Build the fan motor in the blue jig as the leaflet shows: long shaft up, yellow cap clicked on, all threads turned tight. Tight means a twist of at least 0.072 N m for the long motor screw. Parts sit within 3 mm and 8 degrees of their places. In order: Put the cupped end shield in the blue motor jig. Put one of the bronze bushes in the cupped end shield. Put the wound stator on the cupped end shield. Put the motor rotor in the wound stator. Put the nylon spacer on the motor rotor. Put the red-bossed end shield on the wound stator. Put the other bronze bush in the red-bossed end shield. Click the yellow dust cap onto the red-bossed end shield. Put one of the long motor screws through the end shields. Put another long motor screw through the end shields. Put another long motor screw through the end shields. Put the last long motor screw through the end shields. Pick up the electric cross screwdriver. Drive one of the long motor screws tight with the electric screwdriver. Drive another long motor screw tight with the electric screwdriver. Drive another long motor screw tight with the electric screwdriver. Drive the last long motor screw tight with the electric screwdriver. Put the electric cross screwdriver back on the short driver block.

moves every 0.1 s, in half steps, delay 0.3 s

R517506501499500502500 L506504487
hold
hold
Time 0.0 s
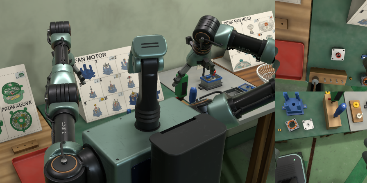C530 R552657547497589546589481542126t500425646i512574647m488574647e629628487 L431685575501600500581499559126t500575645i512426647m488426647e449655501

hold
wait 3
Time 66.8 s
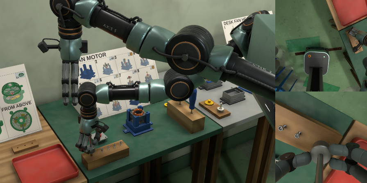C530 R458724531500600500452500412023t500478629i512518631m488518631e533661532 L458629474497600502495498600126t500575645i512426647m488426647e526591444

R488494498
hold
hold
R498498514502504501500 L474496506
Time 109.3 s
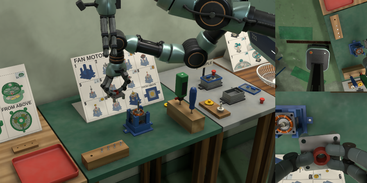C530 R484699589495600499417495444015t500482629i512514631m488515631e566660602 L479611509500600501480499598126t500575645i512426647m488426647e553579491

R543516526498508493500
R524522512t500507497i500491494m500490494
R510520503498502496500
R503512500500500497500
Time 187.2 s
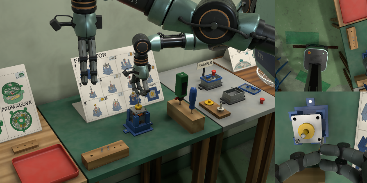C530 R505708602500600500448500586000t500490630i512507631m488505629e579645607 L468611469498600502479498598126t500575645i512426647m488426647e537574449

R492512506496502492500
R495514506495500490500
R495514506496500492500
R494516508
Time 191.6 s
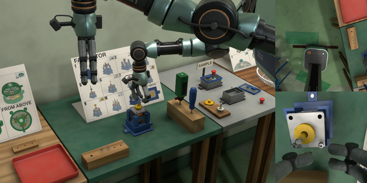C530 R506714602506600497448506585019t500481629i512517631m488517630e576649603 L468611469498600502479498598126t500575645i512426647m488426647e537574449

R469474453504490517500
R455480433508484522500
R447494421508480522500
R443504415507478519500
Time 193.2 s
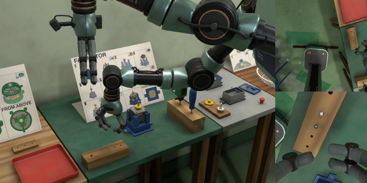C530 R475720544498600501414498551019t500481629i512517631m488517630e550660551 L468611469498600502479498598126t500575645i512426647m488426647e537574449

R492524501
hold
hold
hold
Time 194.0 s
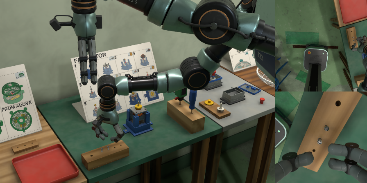C530 R474725542500600501413499550019t500481629i512517631m488517630e548658549 L468611469498600502479498598126t500575645i512426647m488426647e537574449

hold
R492520501
R490532499
R489542501
R489544501498500499500
R490542502
R490534502
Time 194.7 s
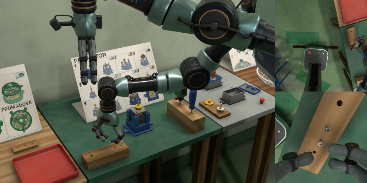C530 R474728541500600501413499550019t500481629i512517631m488517630e547657548 L468611469498600502479498598126t500575645i512426647m488426647e537574449

R490522502
R492514501
hold
hold
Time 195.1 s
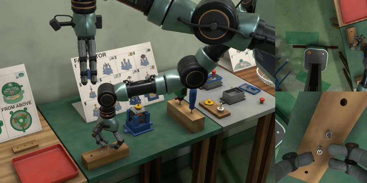C530 R474734542500600500413500550019t500481629i512517631m488517630e545656548 L468611469498600502479498598126t500575645i512426647m488426647e537574449

R489510501
hold
Rt500505500i500495500m500495500
hold
Ri500495499
Rt500503500i500495499m500495500
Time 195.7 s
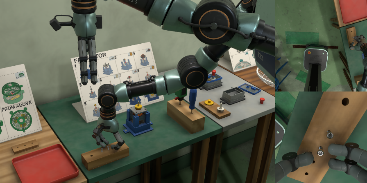C530 R475735541500600500413500550018t500482629i512517631m488517630e545656548 L468611469498600502479498598126t500575645i512426647m488426647e537574449

Rt500503500i500495500m500495500
Rt500503500i500495500m500495500
Rt500504500i500496500m500495500
Rt500499500i500499500m500495500
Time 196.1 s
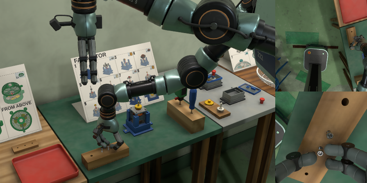C530 R475734541500600500413500549008t500486629i512511630m488511630e545656548 L468611469498600502479498598126t500575645i512426647m488426647e537574449

Rt500500499i500499499m500500499
Rt500502498i500497498m500500499
R489500501m500500499
R489484501t500504498m500499499
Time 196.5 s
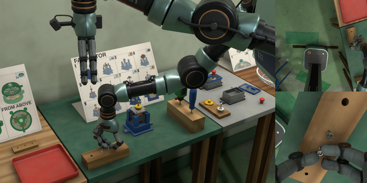C530 R475734541500600500413500549002t500488630i512508631m488506630e545656548 L468611469498600502480498598126t500575645i512426647m488426647e537574449

R490474502i500497499
R490472502t500503499m500499500
R492480501m500499500
R492494501i500496499
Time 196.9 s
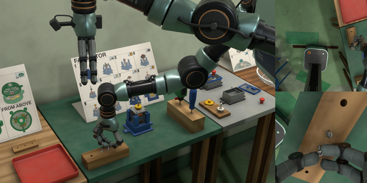C530 R474731541500600500413500549001t500489628i512508630m488506629e546657548 L468611469498600502479498598126t500575645i512426647m488426647e537574449

hold
hold
R490492502t500502499m500499500
R492476504500498500500
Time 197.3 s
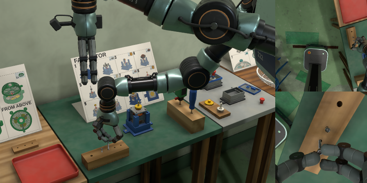C530 R475727541500600500413500549000t500490629i512507631m488505629e547658549 L468611469498600502480498598126t500575645i512426647m488426647e537574449

R497466510500492500500
R500462521500484500500
R506460536500476500500
R511460549501470498500
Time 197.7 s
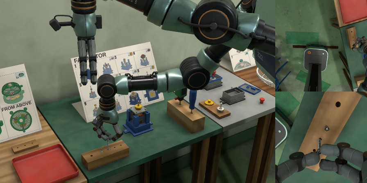C530 R475722542500600500413500548000t500490629i512507631m488504629e548658550 L468611469498600502479498598126t500575645i512426647m488426647e537574449

R516460558500466497500
R517464564500464497500
R517468567500464500500
R517470567500464500500
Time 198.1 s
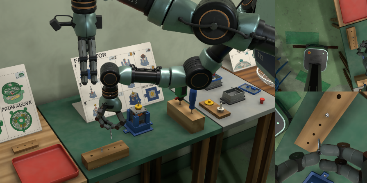C530 R478713550500600501405499531000t500490629i512507631m488504629e552660557 L468611469498600502479497598126t500575645i512426647m488426647e537574449

R519476571500462497500
R517480572500464497500
R518484575500464500500
R519488576500464500500
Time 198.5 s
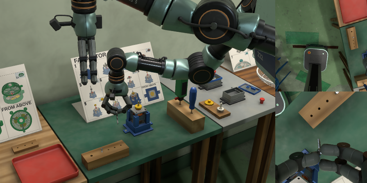C530 R483704563499600501400499505000t500490629i512507631m488504629e557660571 L468611469498600502479498598126t500575645i512426647m488426647e537574449

R518494575500466500500i500496497
R515500575500466500500
R512508576500466500500
R510518569500468500500
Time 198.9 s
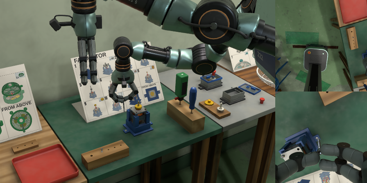C530 R489700578500600501402500478000t500490629i512507631m488504629e562656585 L468611469498600502479498598126t500575645i512426647m488426647e537574449

R506526558500474500500
R502534547500480500500
R497534529500488500500
R494534516
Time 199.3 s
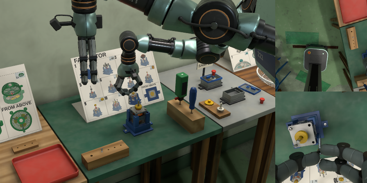C530 R493702592500600501411500455000t500490629i512507630m488504629e567651596 L468611469498600502479497598126t500575645i512426647m488426647e537574449

hold
R491514508502502501500
hold
hold
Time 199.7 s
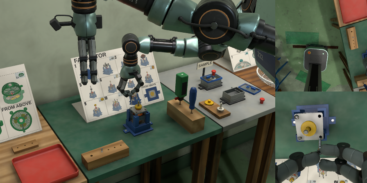C530 R495707596500600500415500448000t500490629i512507630m488504629e568652596 L468611469498600502479498598126t500575645i512426647m488426647e537574449

hold
hold
hold
R491504508
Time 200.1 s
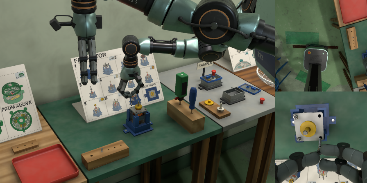C530 R495708596500600501415500448000t500490629i512507630m488504629e568652596 L468611469498600502479498598126t500575645i512426647m488426647e537574449

hold
R491506508
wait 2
R490514505500502503500
R490522505500500506500
R492526506502500504500
R492522506
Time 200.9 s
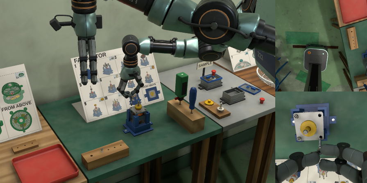C530 R494707596500600501415500448000t500490629i512507630m488504629e569652596 L468611469498600502479498598126t500575645i512426647m488426647e537574449

R492516506
hold
hold
hold
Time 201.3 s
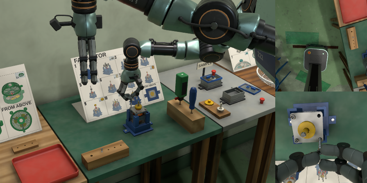C530 R494711596498600501415499448000t500490629i512507630m488504629e569653595 L468611469498600502479498598126t500575645i512426647m488426647e537574449

R492516506
R492526506
R492534506
R492534506
R492534506
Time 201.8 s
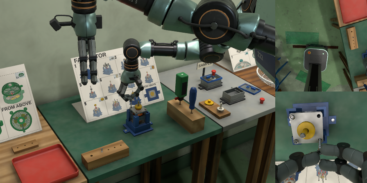C530 R494712596498600501415499448000t500490629i512507630m488504629e570653594 L468611469498600502479498598126t500575645i512426647m488426647e537574449

R492534506
R492528506
R494522508
R492516506
